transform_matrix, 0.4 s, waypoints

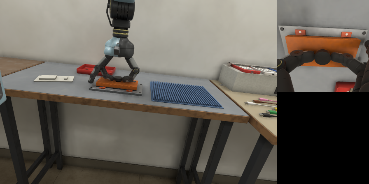R 528 -346 33, 0 0 -100, 25 97 0, 34, tips 0 -30 156, 30 105 171, 0 27 158, -30 114 166. Camera -128 -285 254, 90 -21 -37, -19 -98 10
matrix: -0.968 0.250 -0.002 0.528 0.250 0.968 0.002 -0.346 0.003 0.001 -1.000 0.033; gripper: 0.034; thumb: 0.000 -0.030 0.156; index: 0.030 0.105 0.171; middle: 0.000 0.027 0.158; ring: -0.030 0.114 0.166

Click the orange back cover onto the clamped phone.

matrix: -0.968 0.250 -0.002 0.528 0.250 0.968 0.002 -0.345 0.003 0.002 -1.000 0.060; gripper: 0.041; thumb: 0.000 -0.035 0.157; index: 0.030 0.108 0.169; middle: 0.000 0.032 0.159; ring: -0.030 0.116 0.165
